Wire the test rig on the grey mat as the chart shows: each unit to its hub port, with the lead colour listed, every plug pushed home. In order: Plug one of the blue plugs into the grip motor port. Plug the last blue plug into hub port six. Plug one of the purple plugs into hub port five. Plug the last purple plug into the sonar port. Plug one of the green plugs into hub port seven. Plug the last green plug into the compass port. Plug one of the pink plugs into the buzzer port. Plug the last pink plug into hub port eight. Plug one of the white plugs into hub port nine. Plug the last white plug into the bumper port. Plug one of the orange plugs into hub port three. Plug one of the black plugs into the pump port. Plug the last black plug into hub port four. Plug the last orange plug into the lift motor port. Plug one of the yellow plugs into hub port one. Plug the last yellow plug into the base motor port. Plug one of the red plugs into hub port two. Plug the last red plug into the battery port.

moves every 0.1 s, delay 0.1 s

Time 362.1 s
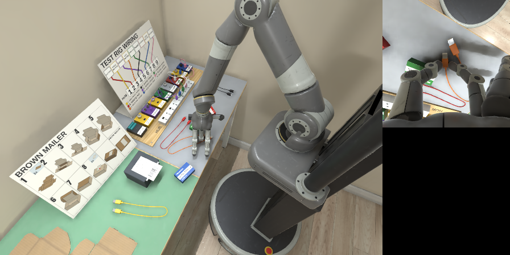C555 R515740407500600500495500400011t500480676i530621661m500514678r470620661e547577408

Ri500492506r500492506
R500498499i500492506r500492506
R500496499i500492506r500492505
R500488499i500492505r500492505
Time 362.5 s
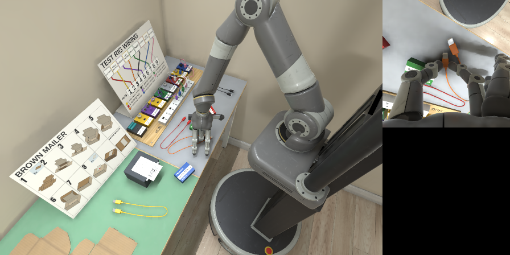C555 R515739407500600500496500400010t500481676i530611668m500514678r470610668e548577408

R500477498i500496503r500493504
R500465495499498501500i500498501r500493504
R500456492
R499452492500498500500
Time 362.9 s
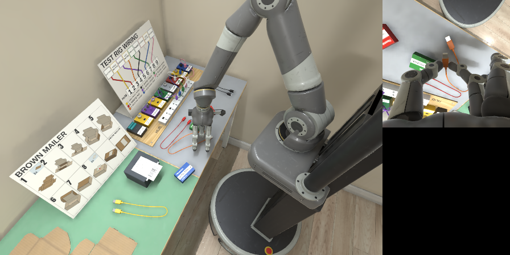C555 R515724405499600500497500400010t500481676i530607671m500514678r470602673e561567405

R499451492i500498501r500498501
R500450493
R502450495
R502450495i500497501
